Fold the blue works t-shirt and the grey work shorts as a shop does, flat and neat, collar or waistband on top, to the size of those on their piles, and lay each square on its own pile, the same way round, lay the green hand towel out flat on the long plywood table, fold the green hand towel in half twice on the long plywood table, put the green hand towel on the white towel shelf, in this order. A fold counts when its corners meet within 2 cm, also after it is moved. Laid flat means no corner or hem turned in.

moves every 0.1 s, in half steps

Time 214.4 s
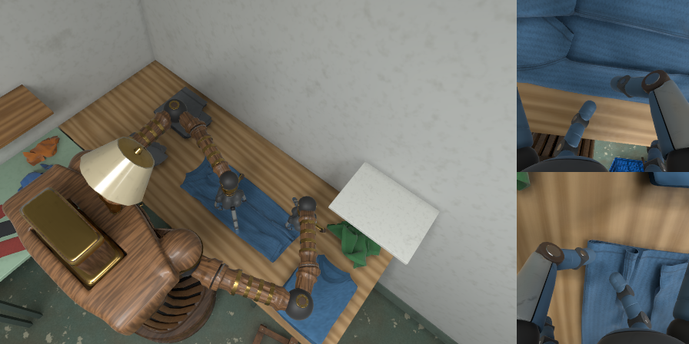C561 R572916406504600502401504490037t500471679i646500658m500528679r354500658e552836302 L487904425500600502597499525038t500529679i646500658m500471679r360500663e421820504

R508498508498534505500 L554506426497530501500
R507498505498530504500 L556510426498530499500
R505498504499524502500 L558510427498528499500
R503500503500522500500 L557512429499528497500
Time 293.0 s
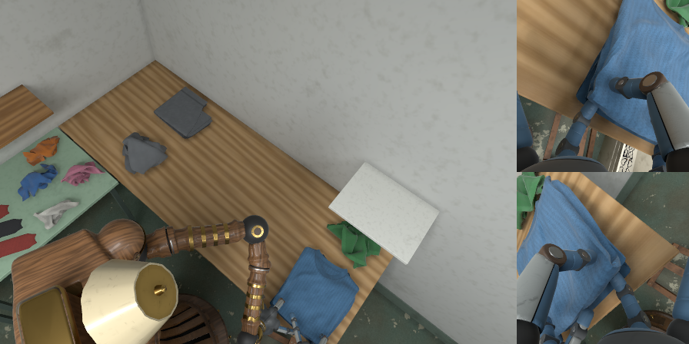C561 R584915278546569556443572459034t500474679i646500658m500528679r354500658e508855144 L540915314546568557557428540031t500526679i646500657m500475678r354500657e510818366

R485498485499500502500 L482500486497500501500m500489504
R479494478497500503500m500498499 L478498480497500503500
R476490476494500504500m500495498 L477494477496500505500m500501500e505486478
R477488477490500507500 L477490477490500507500m500507498e506462481
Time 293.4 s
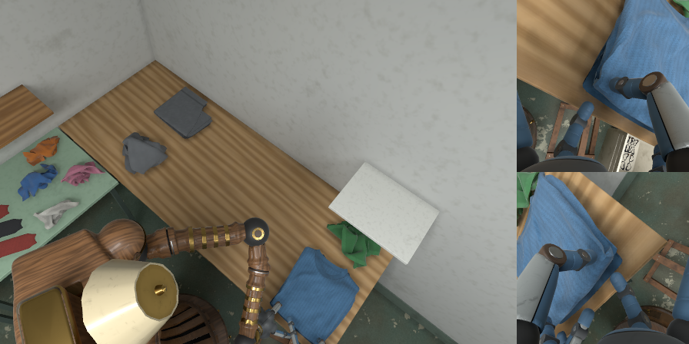C561 R580915273545571555442569458035t500474679i646500658m500529680r354500658e505852141 L537915309545571555558430542041t500526679i646500657m500466682r354500657e511818363

R482480481485500513500 L480480480484500512500m500508497
R485470489481500518500e568418504 L484470486479500517500
R490456493477500518500 L490456493478500521500
R493446497477500518500 L493448497478500521500
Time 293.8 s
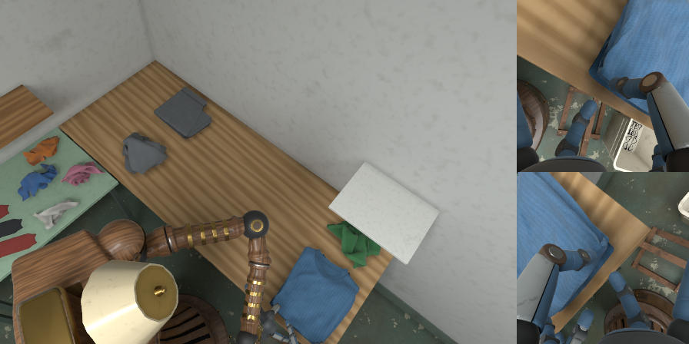C561 R577909269536582544435556449033t500474679i646500658m500526679r354500658e516836141 L533909305536582544566444551033t500526679i646500657m500473679r354500657e509811371

R494446499479500517500 L495448498480500515500
R495454498484498512500 L496454498484500511500m500501500
R496466498490498509500 L496468498490500509500
R497480501495500507500 L498480499495500507500
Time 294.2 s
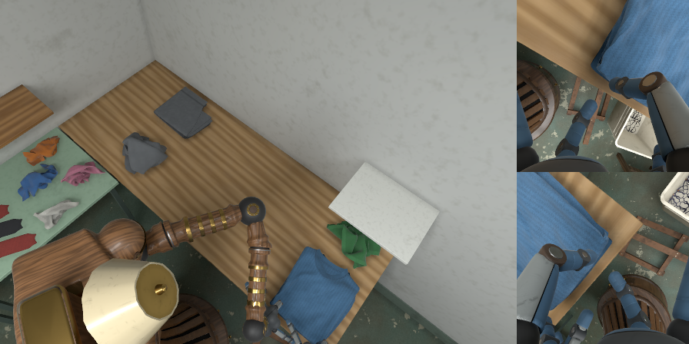C561 R576900268528590534430543443032t500474679i646500658m500526679r354500658e527821146 L532900304528590533571457557033t500526679i646500657m500474679r354500657e506807380

R499490502
L499496502
R497498501498500499500
hold
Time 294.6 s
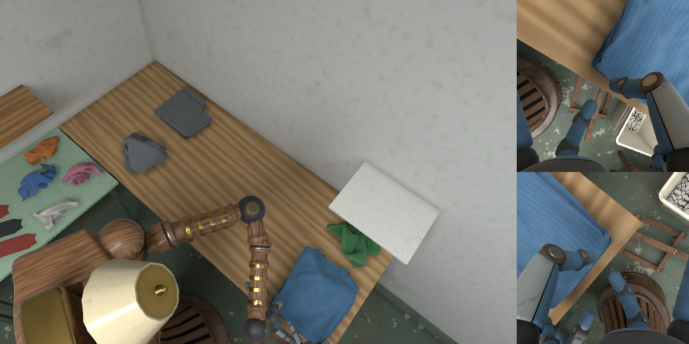C561 R576899268527591533429542443032t500474679i646500658m500526679r354500658e528819146 L533899304526591533571459557032t500526679i646500657m500474679r354500657e506806381

hold
hold
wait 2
L499500502
hold
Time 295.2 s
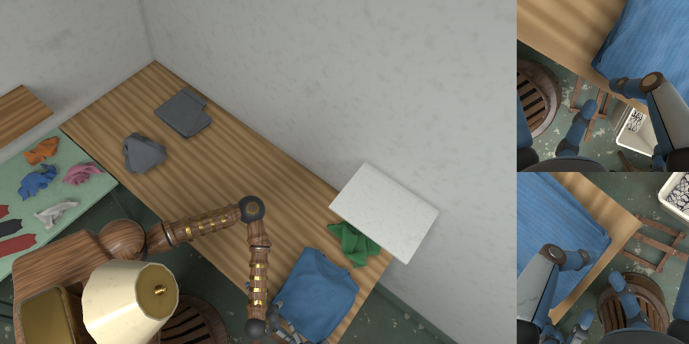C561 R576899268527591533429542443032t500474679i646500658m500526679r354500658e528819147 L533899304526591533571459557032t500526679i646500657m500474679r354500657e506806381

hold
hold
R505498504t500494500m500505500 L497498507t500505500m500495500
R515498506499500502500t500488500m500511500 L499498517497500501500t500511500m500489500
R530496511497500503500t500484500m500516500 L501496533497500503500t500511500m500489500
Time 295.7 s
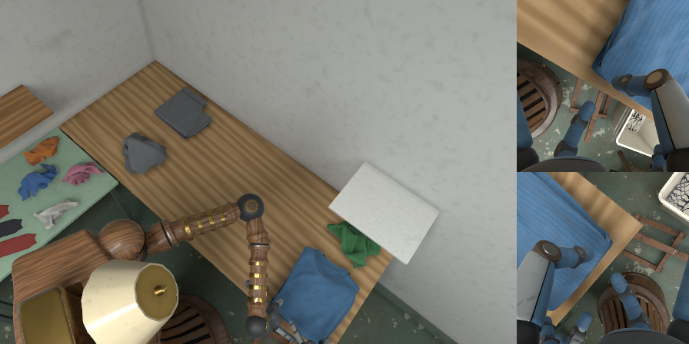C561 R579899269526591532429540443048t500465679i646500658m500533679r354500658e530819148 L533899307526591532571460557047t500534679i646500657m500468679r354500657e505806383

R548494515495500502500t500487500m500514500 L502496549495498502500
R563494521494500504500 L507494569494500504500t500502500
R571494527493500506500 L510494581493500506500
R573492532492496508500 L515494585489496506500
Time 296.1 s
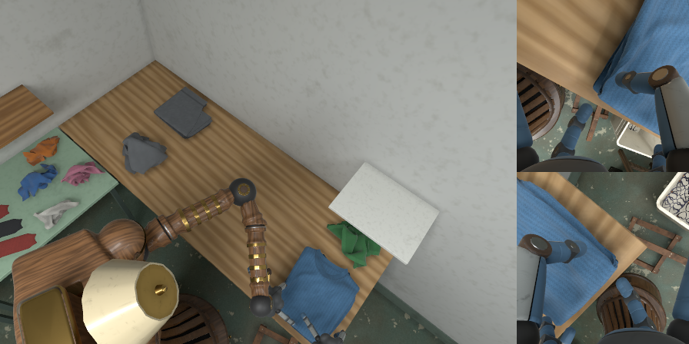C561 R593898274522594528428535440069t500455679i646500658m500544679r354500658e540815157 L535898322522594527572465560056t500538679i646500657m500463679r354500657e497804398

R572492536492494509500 L520496583484494506500
R565496542491492511500 L527496582482492505500
R561498546488488512500 L535498581481490505500
R555498548488488512500 L540500579481488505500
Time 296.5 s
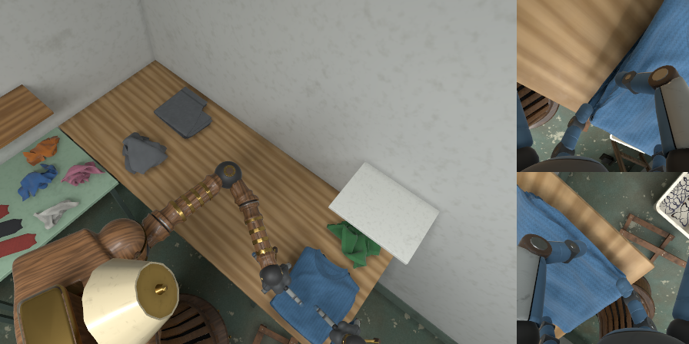C561 R608898284510597521430522432070t500455679i646500658m500544679r354500658e553812174 L542898340517597515569477569056t500538679i646500657m500462679r354500657e483806417

R552500551490488513500 L542504578481488503500
R548506554491488511500 L547506573481490503500
R546510555491488511500 L547510571481490503500
R544514554492490509500 L547514571483492504500
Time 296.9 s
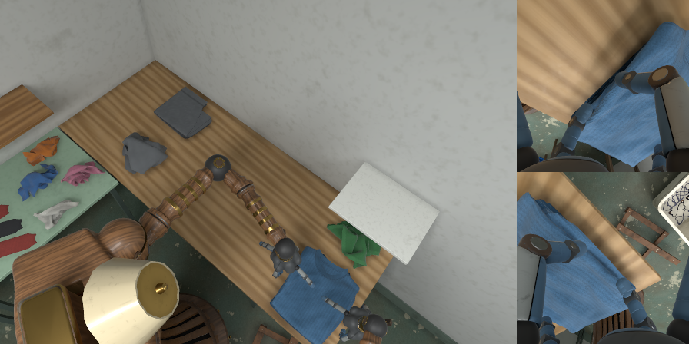C561 R619900296498599515435510425070t500455679i646500657m500544679r354500658e564813195 L552900356513599502564490576056t500538679i646500657m500462679r354500657e472811427

R542516553494494508500 L549518567486496503500
R543520552494498508500 L550520566488498501500
R540524548495500507500 L547524562491500500500
R534522541497500503500 L539522554494500499500
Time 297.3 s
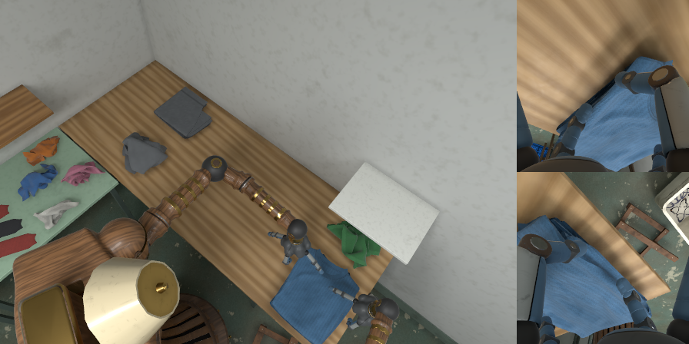C561 R628905307490599511436502423070t500455679i646500658m500544679r354500658e569817216 L564905370511599493563498577056t500538679i646500657m500462679r354500657e468817430

R526516531497500503500 L528516541496500500500
R515510520 L517510525
R509504510 L509504515498500499500
R503500503 L504500506
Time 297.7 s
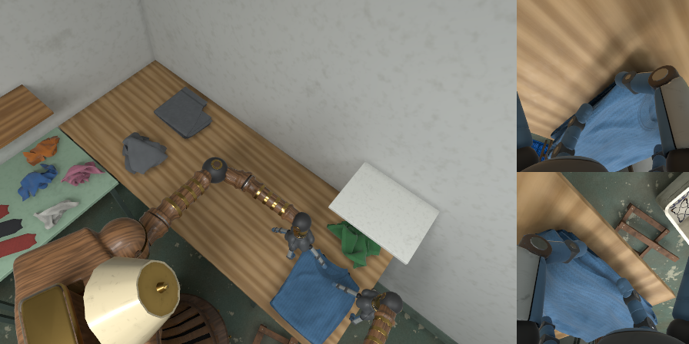C561 R632908311489599509436500423070t500455679i646500657m500544679r354500658e570819227 L568908376510599491564501577056t500538679i646500657m500462679r354500657e469820429

hold
R497498501500500500500
hold
hold
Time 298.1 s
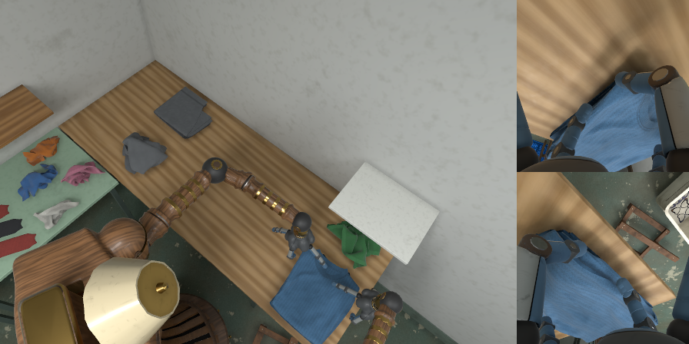C561 R632908311489599509436500423070t500455679i646500658m500544679r354500658e570819227 L568908376510599491563500577056t500538679i646500657m500462679r354500657e469820429

hold
hold
R497496497
hold
R498496499
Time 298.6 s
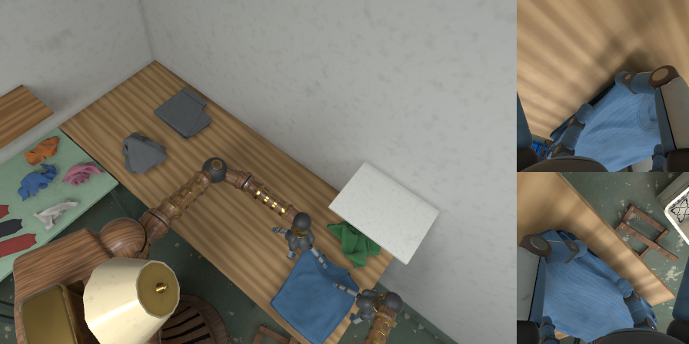C561 R632908311489599509436500423070t500455679i646500657m500544679r354500658e570819227 L568908376510599491563500577056t500538679i646500657m500462679r354500657e469820429

hold
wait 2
R496500498t500506500m500495500 L496500500
R496502498t500511500m500489500 L496502500
R495504496t500512500m500488500 L497504501
